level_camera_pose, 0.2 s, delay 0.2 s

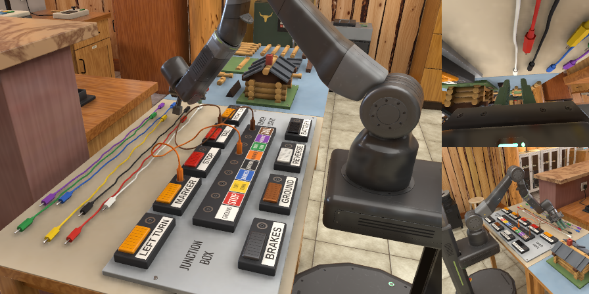R -87 474 1251, 17 64 75, -98 0 22, 21. Base. Camera 532, 0 46 89, 100 0 0
R478619563517564575402500522021 B500500500

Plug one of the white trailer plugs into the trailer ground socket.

R481626574523564573404501529021
